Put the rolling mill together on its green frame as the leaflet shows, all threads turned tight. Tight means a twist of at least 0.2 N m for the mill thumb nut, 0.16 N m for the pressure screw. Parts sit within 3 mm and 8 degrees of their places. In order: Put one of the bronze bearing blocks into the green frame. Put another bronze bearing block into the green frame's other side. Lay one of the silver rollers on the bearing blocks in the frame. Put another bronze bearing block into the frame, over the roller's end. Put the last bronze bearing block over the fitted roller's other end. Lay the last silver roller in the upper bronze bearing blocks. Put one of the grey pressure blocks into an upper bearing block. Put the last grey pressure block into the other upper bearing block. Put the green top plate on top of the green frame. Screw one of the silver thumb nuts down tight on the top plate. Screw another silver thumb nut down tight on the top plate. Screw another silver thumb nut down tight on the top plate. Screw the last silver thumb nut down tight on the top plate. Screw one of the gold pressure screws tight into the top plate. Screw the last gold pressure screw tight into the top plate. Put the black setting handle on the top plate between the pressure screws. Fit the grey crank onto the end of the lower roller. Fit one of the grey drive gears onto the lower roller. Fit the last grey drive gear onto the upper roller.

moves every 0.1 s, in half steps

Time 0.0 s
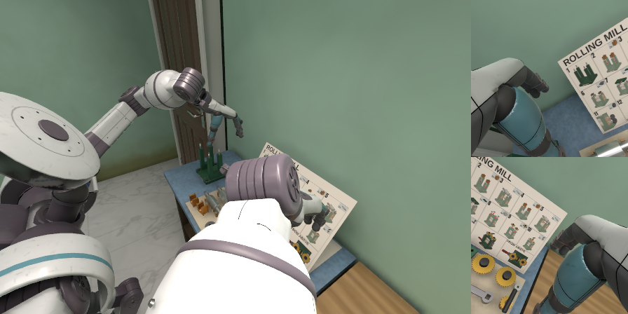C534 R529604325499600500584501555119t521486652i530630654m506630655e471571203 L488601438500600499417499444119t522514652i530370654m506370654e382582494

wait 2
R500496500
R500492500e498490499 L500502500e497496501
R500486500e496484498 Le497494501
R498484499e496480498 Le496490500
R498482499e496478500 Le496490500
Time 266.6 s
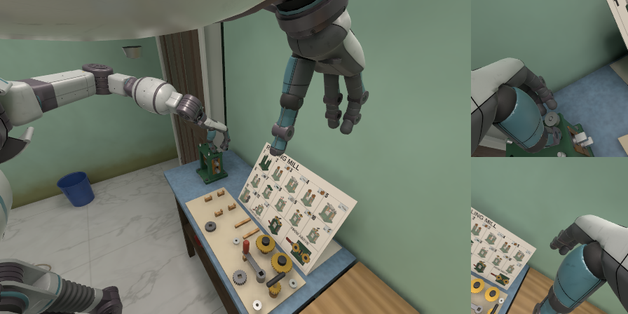C534 R529538325500600499584501555119t521486652i530630654m506630655e458487206 L478632472500600499424500435031t521468653i533417654m509416654e348556493

L503500499502390501500e600512483
L503500497502378501500
L504498500504374502500e627520465
L503502497503406503500
L501504498503454503500
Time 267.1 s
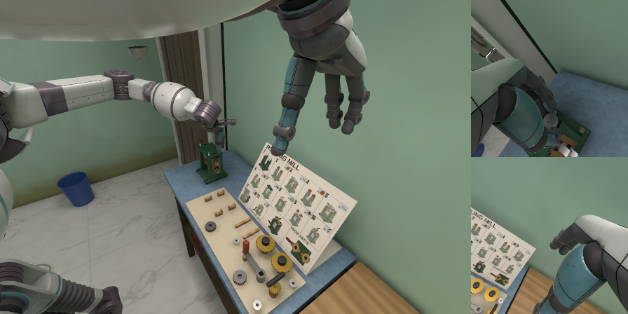C534 R529539325500600499584501555119t521486652i530630654m506630655e458487206 L479632471501600499504499400031t521468653i533417654m509416654e373561487

L496506500503488503500
hold
L498500499
hold
hold
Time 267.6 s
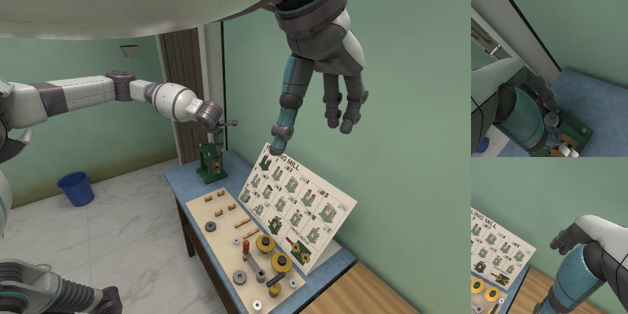C534 R529538325500600500584501555119t521486652i530630654m506630655e458487206 L478633471500600500506500400031t521468653i533417654m509416654e375562486

hold
L500498500t500499500m500501500
L501498498t500496500i500504500m500504500
Lt500495500m500505500
L501500498500504500500i500505500m500505500
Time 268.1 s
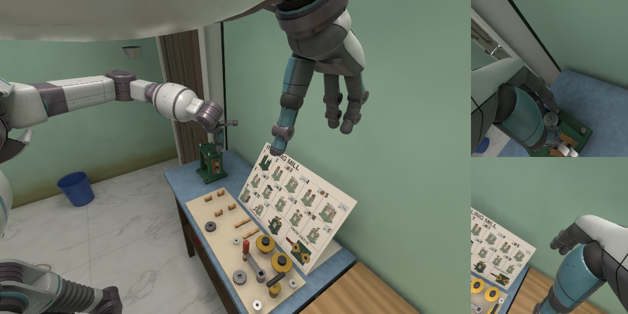C534 R529538325500600500584501555119t521486652i530630654m506630655e458487206 L478633471500600500506500400023t522464653i533420654m509420655e375561486

L500500500500532500500t500496500i500505500m500505500
L499500502500562500500t500496500i500505500m500505500e440482521
L497500503500580500500i500505500m500500499
L495500502498582499500t500501500i500502500m500499500
L496500500498584499500t500490497i499504498m500505498e414486521
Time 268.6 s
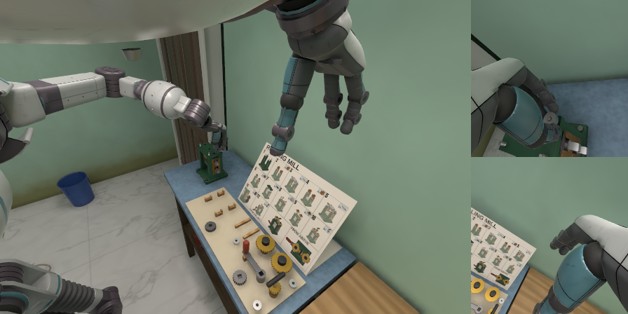C534 R529538325499600500584501555119t521486652i530630654m506630655e458488206 L478633471499600500452500412020t522463654i534424655m509422655e362559490

L497500501498584499500t501479493i498509496m500511496
L499500502499584497500t502471490i498514495m499514494e424484514
L499500502497584497500t500473490m499512495
L499500502496582498500
L499500502498580499500t496475491e459482504
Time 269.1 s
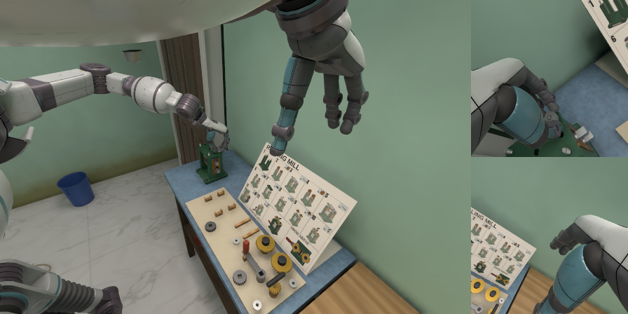C534 R529538325499600500584501555119t521486652i530630654m506630655e459488206 L478633471499600500407499464013t527459652i535425654m508426653e346555493

L501500503498574499500t495476491i497514495e477472503
L501500503498568499500
L501500503496562498500
L502500501496558498500t493476491m501509496
L502500501498554499500
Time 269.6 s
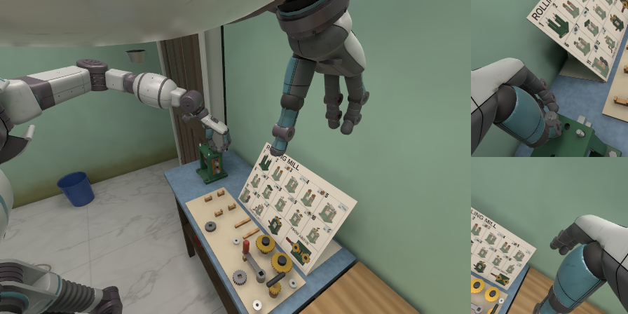C534 R529538325499600500584501555119t521486652i530630654m506630655e459488206 L478633472500600500402500518013t529459653i534424654m508427653e343552494

L502498501500552500500t491476491e516510498
L502498501500546500500
L500500500500496500500t489476491m500508496
hold
hold
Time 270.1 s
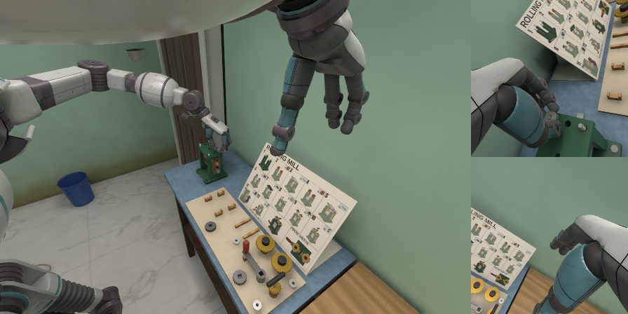C534 R529538325499600500584501555119t521486652i530630654m506630655e459488206 L478633472500600500404500529013t527459653i534424654m508426653e344552494

hold
L502500501t490477491m500510496
hold
L502500501500510500500
L502500501500518500500
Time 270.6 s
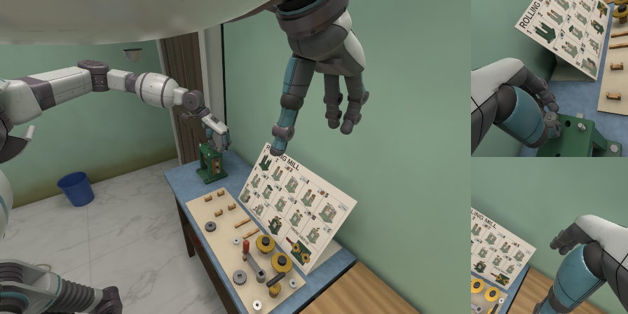C534 R529538325500600500584501555119t521486652i530630654m506630655e459488206 L478633472501600500405500532013t526459653i534424654m508426654e345553494

L502500501500518500500t489476491
hold
hold
hold
hold
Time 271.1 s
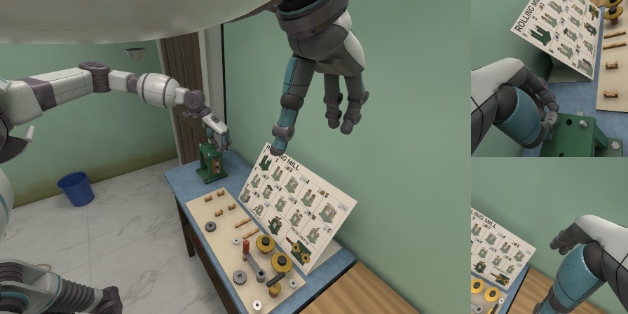C534 R529538325499600500584501555119t521486652i530630654m506630655e459488206 L478633472501600500407501537009t510455650i535424654m508428653e345554494

L499500497500514500500t505480493i497515495m500507497
L499500497500526500500t510482494i497516494
L498500499500532500500
L497500497499532502500t511481494
L497500497499522502500
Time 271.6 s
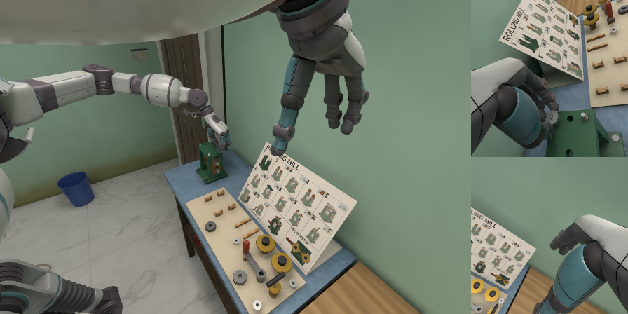C534 R529539325499600499584501555119t521486652i530630654m506630655e459488206 L479633473501600500417501555009t513456651i535423655m508430653e348557493

Lt510478493i495520493m500507497
hold
Lt510478493m500506498
hold
L498500499500500500500t512477492i497522492
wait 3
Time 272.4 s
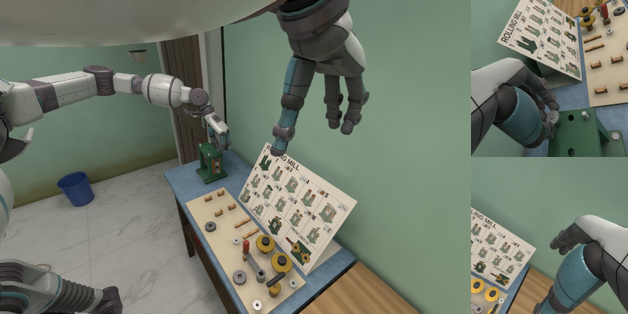C534 R529539325499600500584501555119t521486652i530630654m506630655e459488206 L479632473501600500417501556010t516457652i535422655m509431653e349557493

Lt511479493i495518494m500505498
L497500497t505490498i497509498m500502499
Lt499500500i501500500m500499500
Lt500501500i501500500
Lm500499500
Lt501501500i500500499
Lt501502500i500498500m500498500
Lt502506500i499495499m500492500
Lt505510501i499493499m500486500
Lt505507501i498496499m501485500
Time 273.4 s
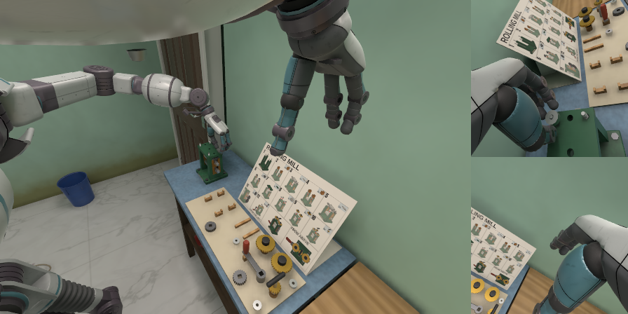C534 R529538325499600500584501555119t521486652i530630654m506630655e459488206 L478632472501600500418501557025t517464652i535417655m508422653e349557493

Li499499500m501492501
Lt502501501m500499501
Lm500502501
Li499501500
Lt501500500m500501500
